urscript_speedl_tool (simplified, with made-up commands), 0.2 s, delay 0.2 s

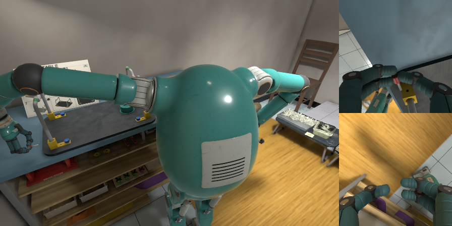R 490 863 862, 1 100 -1, -30 -1 -95, 18, tips 0 -18 130, 12 17 131, -12 17 131. L -635 561 596, 16 98 9, -16 -6 99, 4, tips 0 13 130, 12 -6 130, -12 -10 131. Base. Camera 1466, -1 54 84, 100 1 0

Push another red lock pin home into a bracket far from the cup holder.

right: speedl(in_tool([0.000, 0.000, 0.000, 0.00, 0.00, 0.00]), a=5)
right: rq_move(219)
right: set_thumb([0.000, 0.000, 0.000])
right: set_index([0.000, 0.000, 0.000])
right: set_middle([0.000, 0.000, 0.000])
left: speedl(in_tool([-0.007, 0.011, 0.011, 0.00, 0.00, 0.00]), a=5)
left: rq_move(255)
left: set_thumb([0.000, 0.000, 0.000])
left: set_index([0.000, 0.000, 0.000])
left: set_middle([0.000, 0.000, 0.000])
set_base([0.000, 0.000, 0.00])
